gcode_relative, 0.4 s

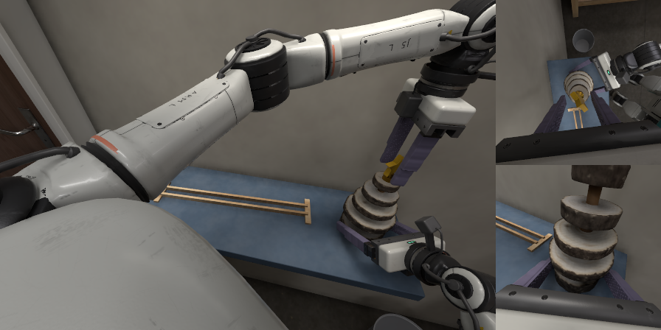R 584 118 21, 44 73 -53, 86 -52 0, 109. L 584 118 219, 0 0 -100, -78 -63 0, 62. Base. Head 49 40. Camera 126 64 516, 50 58 -64, 75 -66 0

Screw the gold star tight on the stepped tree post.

T1 G91 G1 X0.0 Y0.0 Z0.0 A0.0 B0.0 C0.0 S99.3
T2 G91 G1 X0.0 Y0.0 Z0.0 A0.0 B0.0 C-4.6 S21.6
